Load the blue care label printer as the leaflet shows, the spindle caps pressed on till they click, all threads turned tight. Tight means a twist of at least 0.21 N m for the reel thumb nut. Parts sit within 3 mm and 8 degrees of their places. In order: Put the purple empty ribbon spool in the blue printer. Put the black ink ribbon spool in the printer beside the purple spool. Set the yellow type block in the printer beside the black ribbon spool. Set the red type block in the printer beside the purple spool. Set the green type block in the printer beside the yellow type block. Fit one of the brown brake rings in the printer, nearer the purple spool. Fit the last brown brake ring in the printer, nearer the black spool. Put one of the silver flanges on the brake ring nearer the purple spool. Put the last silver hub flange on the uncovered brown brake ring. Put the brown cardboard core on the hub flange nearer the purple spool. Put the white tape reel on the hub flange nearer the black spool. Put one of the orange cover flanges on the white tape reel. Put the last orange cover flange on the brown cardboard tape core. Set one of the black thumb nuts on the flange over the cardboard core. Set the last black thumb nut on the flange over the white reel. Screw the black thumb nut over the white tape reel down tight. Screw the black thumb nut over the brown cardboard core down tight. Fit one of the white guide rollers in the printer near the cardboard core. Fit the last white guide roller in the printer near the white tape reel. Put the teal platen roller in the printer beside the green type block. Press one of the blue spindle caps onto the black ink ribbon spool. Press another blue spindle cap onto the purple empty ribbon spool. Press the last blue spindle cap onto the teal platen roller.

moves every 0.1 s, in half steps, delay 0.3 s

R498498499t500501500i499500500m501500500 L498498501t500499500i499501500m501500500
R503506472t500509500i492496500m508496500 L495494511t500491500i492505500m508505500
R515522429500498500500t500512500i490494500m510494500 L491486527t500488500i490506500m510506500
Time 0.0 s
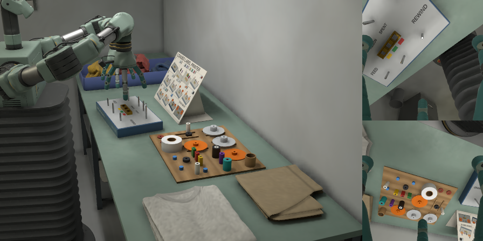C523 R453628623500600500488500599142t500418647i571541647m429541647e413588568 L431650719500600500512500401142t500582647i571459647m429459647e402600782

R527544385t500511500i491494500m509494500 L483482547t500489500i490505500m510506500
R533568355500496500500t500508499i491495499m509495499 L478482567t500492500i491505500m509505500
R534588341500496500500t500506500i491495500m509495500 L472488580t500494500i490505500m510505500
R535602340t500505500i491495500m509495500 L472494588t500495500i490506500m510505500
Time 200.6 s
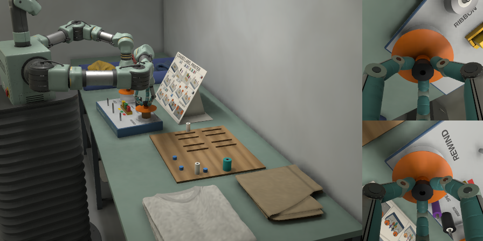C523 R462681725500600500427500569026t500480646i517510646m481511646e460627655 L433682788500600499507499400026t500521646i518489646m482491646e365610806

R498496499500610500500 L498496499502614499500t499486494i484514491m518505492
L498496499502566501500
hold
L499496498500508500500t499486494i482513490
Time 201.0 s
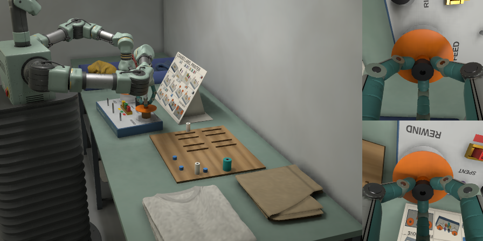C523 R462681725500600500491500600026t500480646i517510646m481512646e460632656 L433682788500600499437500422025t500521646i518489646m482491646e365607805

hold
L499496498
Rt500510496i486493493m513493494 Lt499489495i486510492m513505494
R499496498501498498500t500503498i495498498m504497498 L499496498500496500500t500496499i495503498m504502498
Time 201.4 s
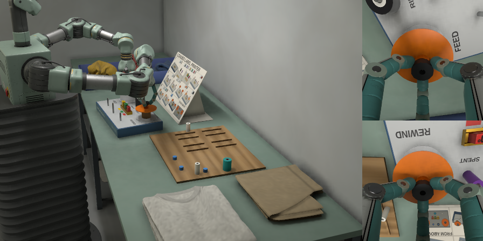C523 R462681725500600500518500598026t500480646i518510646m481512646e459635656 L433682788500600500418500443026t500521646i519490647m483490646e365606805

R499496498500492500500t500499500i501500500m499500500 L499496498500492500500t500501500i501500500m499500500
R499496498500484500500t500498500i502501500m498501500 L499496498500484500500t500502500i502499500m498499500
R499496498500470500500t500497500i503502500m498502500 L499496498500470500500t500503500i503499500m498498500
R499498498500434500500t500497500i503502500m497503500 L499496498500434500500t500504500i503498500m497498500
R499498498500396500500t500497500m498502500 L498498499500394500500t500504500i503498500m496497500
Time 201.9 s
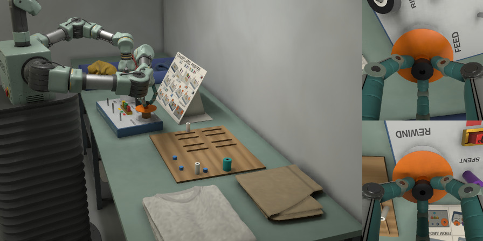C523 R462681725500600500517500598028t500478646i518511647m480512646e459634656 L433681788500600500419500442028t500522647i520489647m482490646e365606805

R499498498500366500500i503502500 L498498499499364502500
R499498498500350500500t500498500i502501500m499500500 L496498499499350502500
R498496499500346500500 L499498498499344502500
R496498499500344500500 L499498498500342500500
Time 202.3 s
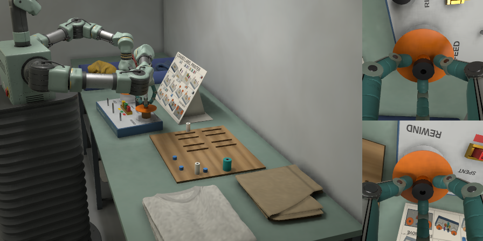C523 R462681725500600500481500598036t500475646i522513647m477514646e460632656 L433681788501600500445500417037t500527647i524487647m478487646e365607805

R498496499500344500500e501468504 L497498497500342500500
R499498498500342500500 L499498498500342500500
R499498498500342500500 L497498497500342500500e501530502
R499496498500342500500 L499496498500342500500
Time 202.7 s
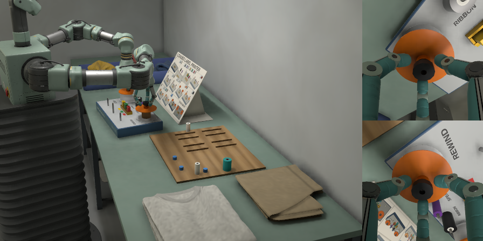C523 R462681725500600500415501553039t500473646i523514647m477514646e460626655 L433681788500600499524499403039t500528647i524487647m477486646e365609805

R497496497500344500500 L499496498500342500500
R499496498500344500500 L499496498499342502500
R497498497500344500500 L499498498499342502500
R499498498500344500500 L498498499499342502500
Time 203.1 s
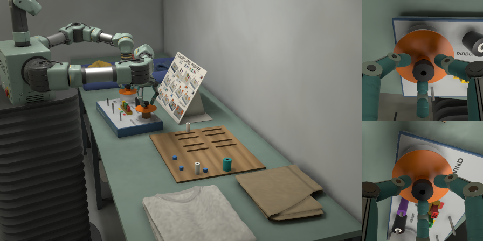C523 R462681725500600500404500473039t500473646i523514647m477514646e461621655 L433681788500600500588499453039t500528647i524487647m477486646e365613806

R499498498500342500500 L499498498500342500500
R499496498500342500500e497478505 L497498497500342500500
R499496498500342500500 L497496497500342500500
R499496498500344500500 L497498497499342502500
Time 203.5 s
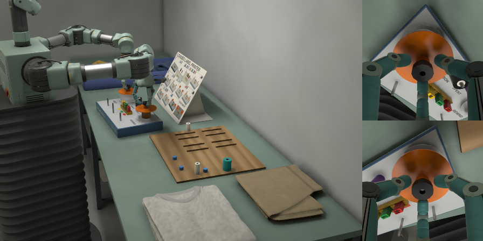C523 R462681725500600500446500416039t500473646i523514647m477514646e460616655 L433681788500600499597500524039t500528647i524487647m477486646e365616806

R499498498500344500500 L499496498499340502500
R499496498500344500500 L499498498499340502500
R499498498500342500500 L499498498500342500500
R499496498500342500500 L499498498500342500500
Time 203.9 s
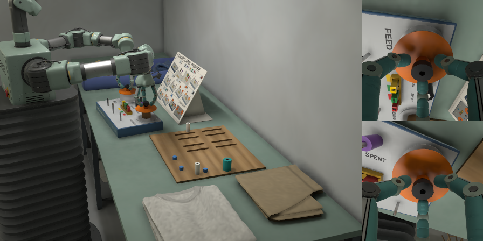C523 R462680725500600500537500407039t500473646i523514647m477514646e460612655 L433681788500600499537500593039t500528647i524487647m477486646e364621807

R498498499500342500500 L498498499500342500500
R498498499500344500500 L498496499499342502500
R499498498500344500500 L498496499499342502500e509538490
R499498498500352500500 L499498498499350502500
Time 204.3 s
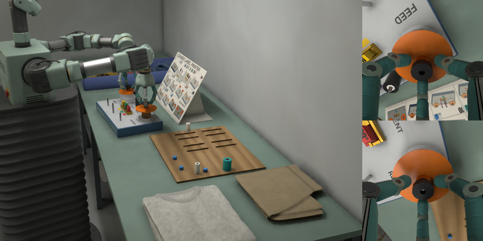C523 R462681725500600500594500465039t500473646i523514647m477514646e459608656 L433681788501600500455501589039t500528647i524487647m477486646e364625807

R499496498500388500500 L499498498500388500500
hold
hold
R499498498
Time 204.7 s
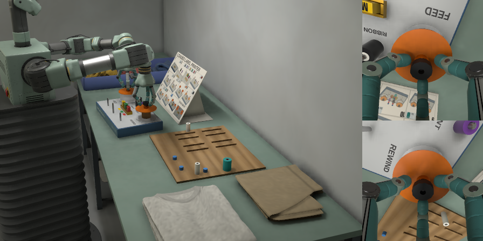C523 R462681725500600500593500536039t500473646i523514647m477514646e459605656 L433681789500600499407500537039t500528647i524487647m477486646e365630806

hold
hold
hold
hold
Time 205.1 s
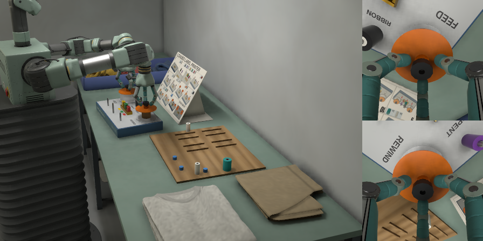C523 R462681725500600500579500561039t500473646i523514647m477514646e459604657 L433681789500600500400500509039t500528647i524487647m477486646e365632805

hold
R499498496
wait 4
R496498499500502500500t500505500i495497500m503497500 L499496496t500494500i495502500m504502501
R496498499500504500500 L498494493500504500500
R496498499500506500500m503498500 L498494493500506500500t500494500i495503500m504502500
R499498498500510500500t500505500i499500499m504498500 L497494495500512500500t500494500i495503500m505503500
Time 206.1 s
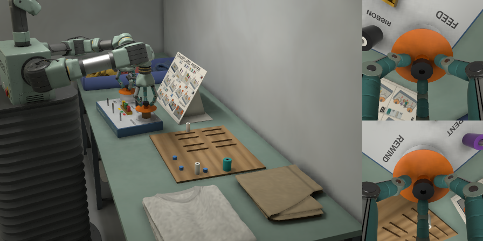C523 R462681725500600500580500561038t500473646i523514647m477514646e459604656 L433681789500600500400500509039t500528647i524487647m477486646e365632805

R499498498500520500500m504498500 L499496498500520500500t500499500i495503500m505503500
R499498498500534500500t500501500i498498499m501500500e502514501 L499496498500534500500t500497498i496502498m504502498
R499498498500570500500t500505497i490494496m507496496 L499498498500570500500t500491496i490507494m511506494
R499498498500606500500t500510495i484491493m513492493 L499498498500606500500t500485493i484510490m517509490
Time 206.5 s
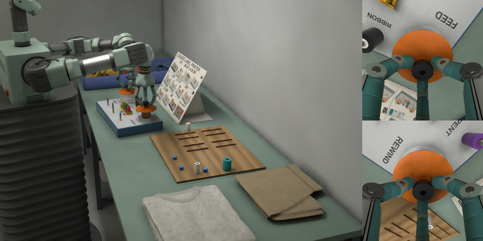C523 R462681725500600500582500558030t500479647i520512647m480512647e459604657 L433681788500600499401500513029t500522648i519489648m480489648e365632805

R499496498501636498500t500514494i481490491m516489491 L499496498501636498500t500484493i483511490m519510490
R499496498501650498500t500513494i481491491 L499494498501650498500
R499496496501654498500 L499494498501656498500
R499496496500656500500 L499494498501658498500
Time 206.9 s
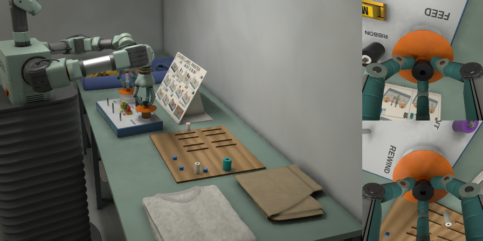C523 R462681725500600500595500533027t500480646i519510646m482511646e459606656 L433681788500600499408500540026t500521647i518489646m481490647e365630806

R499496496500656500500i482492491 L499496498501658498500
R499496496500656500500m514490492 L499496498501658498500
R497496495500656500500e504534501 L499494498502658499500
R497496495501656498500 L499494498502658499500
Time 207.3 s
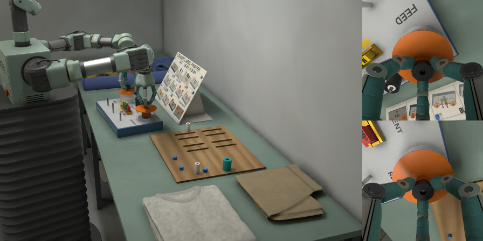C523 R462681725500600500584500446026t500480646i519510646m482511646e459608656 L433681788500600499476501597026t500521646i518489646m482490646e364625806

R497496495500656500500 L499494498501658498500
R497496495500656500500 L499496498500658500500
R497496495500656500500 L499494498500658500500
R497496497500658500500 L499496498500658500500
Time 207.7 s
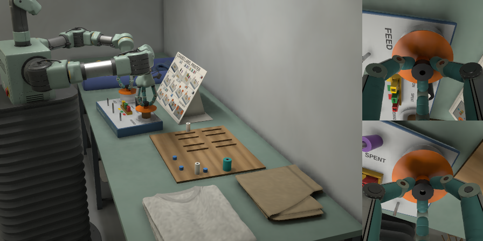C523 R462681725500600500517500401026t500479646i518510646m482510646e460612655 L433681788500600500556500583026t500520646i518489646m482489646e364620807

R497496497500658500500 L499494498501658498500i484512490
R497496497500656500500 L499496498501658498500e508486494
R497496497500656500500 L497494497501658498500
R497496497500656500500 L499496498501658498500
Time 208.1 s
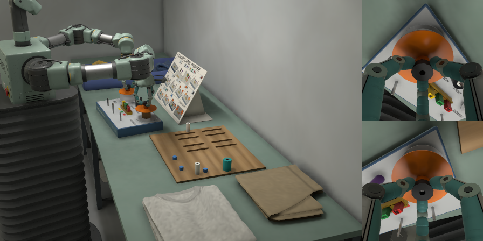C523 R462681725500600500447500415026t500479646i518510646m482510646e461617655 L433681788500600500597500524026t500520646i518489646m482489647e365615806

R497496497500656500500i483493492 L499494498501658498500
R497496497500656500500 L499496498501656498500
R497496497500656500500 L499494498501658498500
R497496497500656500500 L499494498500658500500
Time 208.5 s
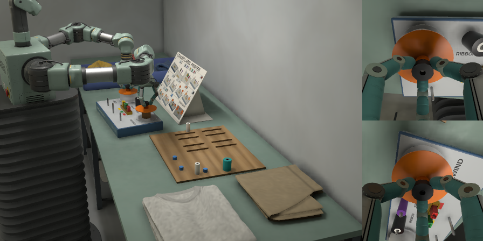C523 R462681725500600500400500492026t500479646i518510646m481510646e461621654 L433681788500600500576500435026t500520646i518490646m482489646e365613806

R497496497500656500500 L499494498502658501500
R499496498500656500500e494544509 L499496498502658501500
R499496498500656500500 L499494498501658498500
R499496498500648500500 L499496498501650498500
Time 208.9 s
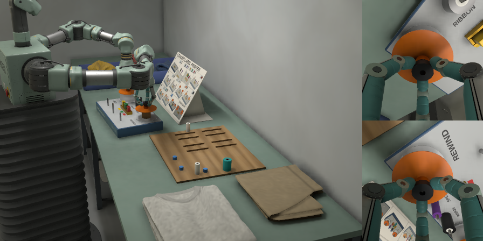C523 R462681725500600500427500568026t500480646i518510646m481510646e460626655 L433681788500600499503499400026t500520646i518490646m482489646e365610805

R499496498501610498500 L499496498501610498500
R499496498501566498500 L499494498500566500500
R499496498
R499496498500508500500
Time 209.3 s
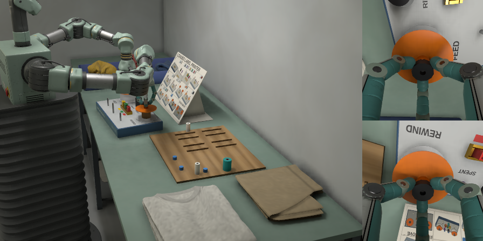C523 R462681725500600500490500600026t500480646i518511646m481510646e460633655 L433682788500600500436500423026t500521647i518490646m482490646e366607805

hold
hold
R499496498500496500500t500510495i487493494m512493494 L499494498501496498500t500489495i488509494m514507493
R499496498500492500500t500503498i496498498m504497498 L499494498501490498500t500496498i496503498m505502498
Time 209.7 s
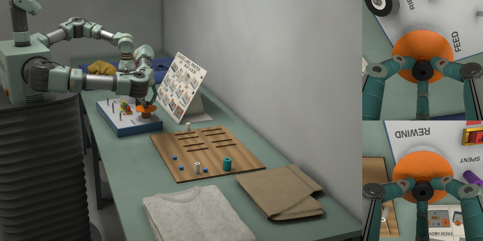C523 R462681725500600500519500598026t500480646i518511646m481510646e459635656 L433682788500600500417500445026t500521647i518490646m482490646e366606804

R499496498500482500500t500499500i501500500m499500500 L499496498500482500500t500501500i501500500m499500500
R499496498500470500500t500498500i502501500m498501500 L497496497500470500500t500502500i502499500m498499500
R499496498500434500500t500497500i503502500m498502500 L497496497500434500500t500503500i502498500m497499500
R499498498500396500500t500497500i503502500m498502500 L497496497500394500500t500503500i503497500m496498500
R499498498500364500500m498502500 L499498498500364500500t500504500i503497500
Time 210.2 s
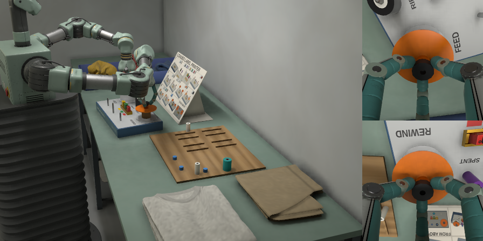C523 R462681725500600500516500599027t500479646i518511646m480510646e459634656 L433681788500600500418500443027t500522647i519490647m481489647e366606804

R499498498500350500500t500498500i502501500m499501500 L498498499499348502500i503498500
R499496498500344500500t500498500m499501500 L498500499499344502500
R499496498500344500500 L496498499500342500500
R499496498500342500500i501500500 L497498497500342500500e501526502
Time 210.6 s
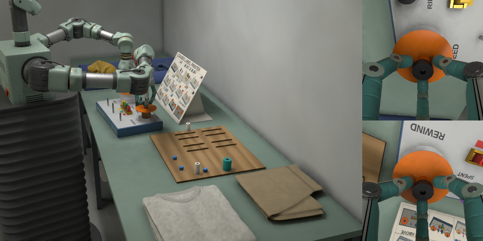C523 R462681725500600500471500596035t500475646i522513646m477512646e460631655 L433681788501600500452500412036t500526647i522487647m477487647e365607805

R497498497500344500500 L497496497500340500500
R497498497500342500500 L499498498500340500500
R499498498500342500500 L499496498500340500500
R499496498500342500500t500499500e499476504 L499498498500342500500
